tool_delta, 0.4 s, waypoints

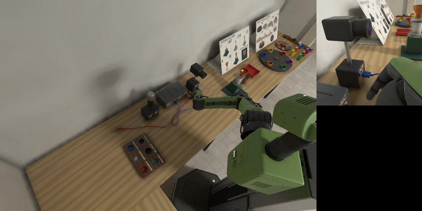R 302 1013 793, -36 80 48, 78 -3 63, 14, tips 14 27 124, 15 67 126, 6 44 71, -10 41 65. Base. Camera 1130, 5 82 57, 100 -6 0

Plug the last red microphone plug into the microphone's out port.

R500499500500500500499t500500500i500499500m500500503r500500500 B500500511
